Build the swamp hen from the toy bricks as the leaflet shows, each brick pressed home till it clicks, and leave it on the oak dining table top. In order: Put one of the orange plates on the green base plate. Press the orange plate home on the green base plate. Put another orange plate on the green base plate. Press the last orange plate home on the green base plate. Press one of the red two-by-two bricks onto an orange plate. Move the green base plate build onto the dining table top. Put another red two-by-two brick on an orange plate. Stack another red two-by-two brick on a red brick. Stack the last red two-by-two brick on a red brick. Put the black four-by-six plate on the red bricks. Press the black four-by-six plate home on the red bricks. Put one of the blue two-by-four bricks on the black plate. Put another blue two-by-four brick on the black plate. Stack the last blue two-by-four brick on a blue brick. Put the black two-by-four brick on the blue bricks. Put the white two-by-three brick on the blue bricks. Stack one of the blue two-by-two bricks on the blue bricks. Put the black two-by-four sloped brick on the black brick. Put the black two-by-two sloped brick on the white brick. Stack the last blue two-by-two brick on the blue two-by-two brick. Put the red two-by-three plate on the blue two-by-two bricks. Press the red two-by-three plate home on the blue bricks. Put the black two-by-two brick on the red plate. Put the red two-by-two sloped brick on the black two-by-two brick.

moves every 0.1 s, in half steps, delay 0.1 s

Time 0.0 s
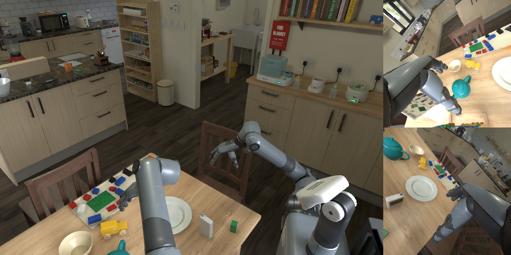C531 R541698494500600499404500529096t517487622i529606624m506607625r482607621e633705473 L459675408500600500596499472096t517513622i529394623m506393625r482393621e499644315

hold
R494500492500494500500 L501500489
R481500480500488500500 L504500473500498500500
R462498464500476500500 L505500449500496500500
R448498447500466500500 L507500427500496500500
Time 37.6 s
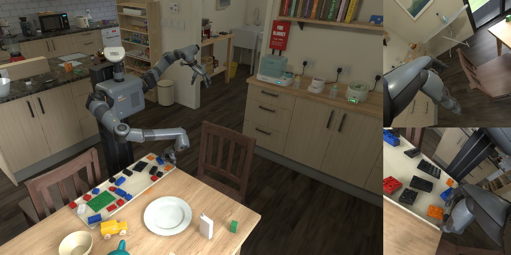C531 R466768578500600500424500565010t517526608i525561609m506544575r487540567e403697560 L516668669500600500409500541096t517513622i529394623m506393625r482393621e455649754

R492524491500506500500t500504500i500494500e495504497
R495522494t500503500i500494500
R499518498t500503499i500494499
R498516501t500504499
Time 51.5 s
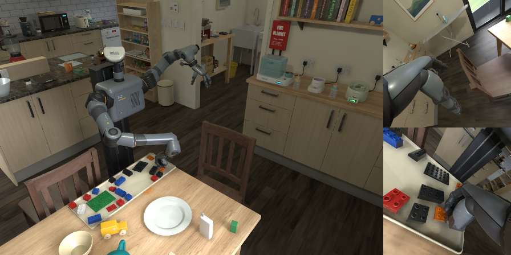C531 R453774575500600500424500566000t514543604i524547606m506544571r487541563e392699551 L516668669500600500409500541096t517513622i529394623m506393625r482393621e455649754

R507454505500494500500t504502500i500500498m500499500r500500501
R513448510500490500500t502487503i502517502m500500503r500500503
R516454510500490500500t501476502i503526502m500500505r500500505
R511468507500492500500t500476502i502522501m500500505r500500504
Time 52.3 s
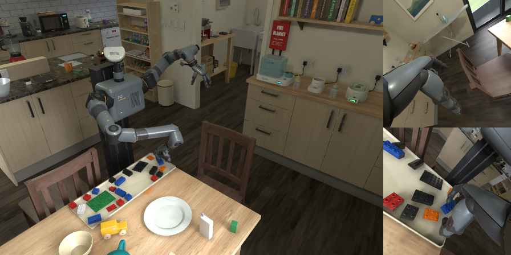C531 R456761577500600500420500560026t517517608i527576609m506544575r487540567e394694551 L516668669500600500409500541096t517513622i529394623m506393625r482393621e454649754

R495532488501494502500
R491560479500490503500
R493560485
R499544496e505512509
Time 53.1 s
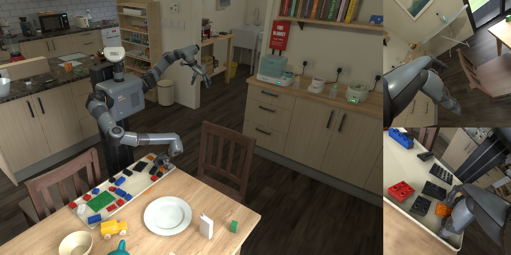C531 R455775574499600500417499556028t517516608i527577609m506544575r487540567e396699554 L516668669500600500409500541096t517513622i529394623m506393625r482393621e455649754

R500510500
R500512500
Rt500499499
R500510500500500500500m500501501
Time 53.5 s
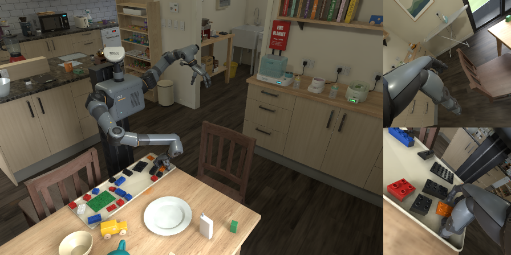C531 R455776574499600500417499556027t517517608i527577609m506543574r487540567e396700555 L516668669500600500409500541096t517513622i529394623m506393625r482393621e455649754

Rt500498500
Ri500501501
Rt499498501
R500506497t499497501i500501502
R500500497
R500496497t500504500i500496501
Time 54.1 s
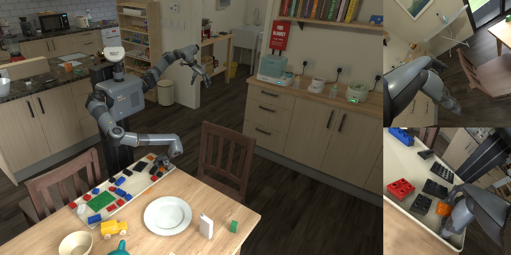C531 R455776574500600500417500556027t518517607i527576608m506544575r487540567e396700555 L516668669500600500409500541096t517513622i529394623m506393625r482393621e455649754

Rt500504500i499495500
hold
Rt500503500i500495500
Rt500503500i500495500
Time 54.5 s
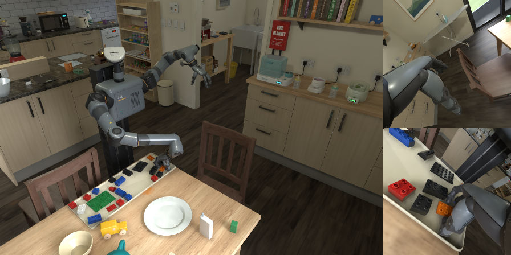C531 R455776574499600500417499556022t517519608i526572609m506544575r487540567e396699554 L516668669500600500409500541096t517513622i529394623m506393625r482393621e455649754

Ri500495500
Rt500503500i500495500
Rt500503500i500495500
Rt500499500i500499500
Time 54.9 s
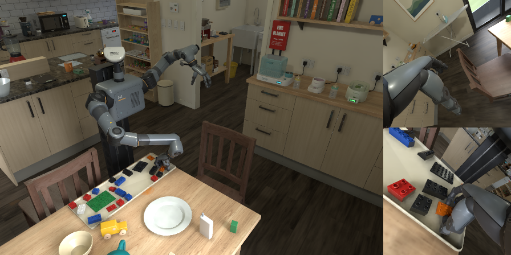C531 R455776574499600500417499556017t517523608i526567609m506544575r487540567e396699554 L516668669500600500409500541096t517513622i529394623m506393625r482393621e455649754

Rt500501499i500498498m500500498r500500499
Rt501502499i500497498m500500497r500500497
Rt501505499i500496499
R500498500i500496499m500500497r500500497
R500494500i499495499m500500497r500500497
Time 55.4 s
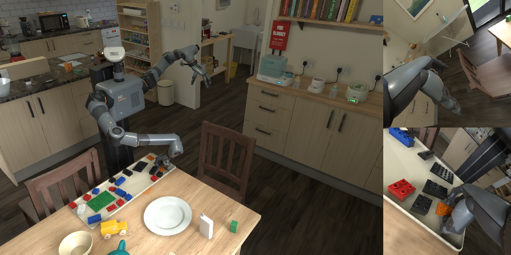C531 R455776574500600500417500556015t517523608i526566609m506544573r487541564e396699554 L516668669500600500409500541096t517513622i529394623m506393625r482393621e455649754

R500488500t500505498i499493497m500500497
R500484500t500506498m500500497r500500497
R500480500i499492497m500500497r500500497
R500476500
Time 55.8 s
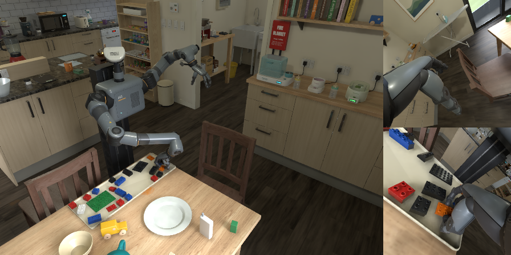C531 R455773574500600500417500556014t517524608i526566609m506544569r487541561e396698554 L516668669500600500409500541096t517513622i529394623m506393625r482393621e455649754

R500472500m500500497r500501498
R499470498
R499476498
R500488500m500501498r500501498
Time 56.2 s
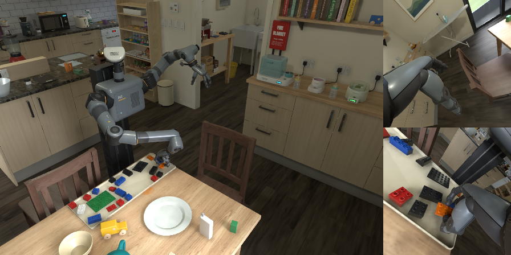C531 R455768574500600500417500556014t517524608i526565610m506544566r487541558e395696552 L516668669500600500409500541096t517513622i529394623m506393625r482393621e455649754

hold
hold
R485500489500502500500
R468500474499504498500e468488474
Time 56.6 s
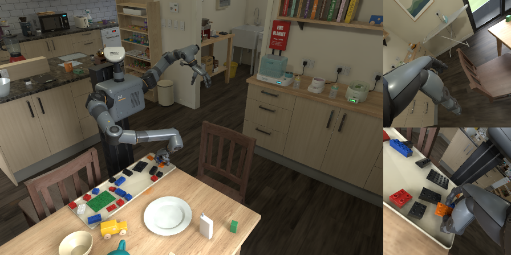C531 R455766574499600500417499556015t517524609i526565610m506545564r486542556e395696552 L516668669500600500409500541096t517513622i529394623m506393625r482393621e455649754

R449498457500506500500e449486464
R433498444498506501500
R422500435498508501500
R420500431500508503500
